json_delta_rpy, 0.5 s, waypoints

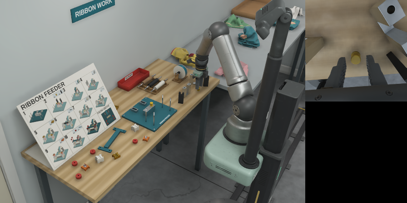R 455 -350 35, 0 0 -100, 1 -100 0, 34. Base. Camera -328 1265 1174, 47 -67 -58, -81 -58 1

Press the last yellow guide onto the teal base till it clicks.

{"arm": {"position": {"x": 0.9, "y": 0.1, "z": -19.2}, "rotation": {"roll": 0.0, "pitch": -0.1, "yaw": 0.0}}}
